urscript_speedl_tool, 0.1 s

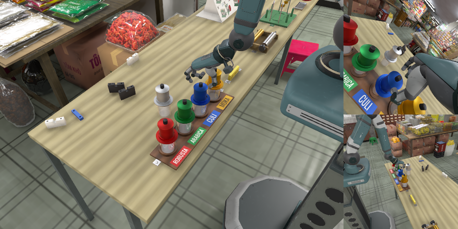R 78 621 762, -3 100 1, -91 -3 42, 40, tips 15 9 115, 15 85 116, 6 43 74. Base. Camera 775, -3 71 70, 100 5 0

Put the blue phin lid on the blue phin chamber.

speedl(in_tool([0.000, 0.006, -0.115, 0.00, 0.00, 0.00]), a=5)
rq_move(150)
set_thumb([0.000, 0.000, 0.000])
set_index([0.000, 0.000, 0.000])
set_middle([0.000, 0.000, 0.000])
set_base([0.000, 0.000, 0.00])
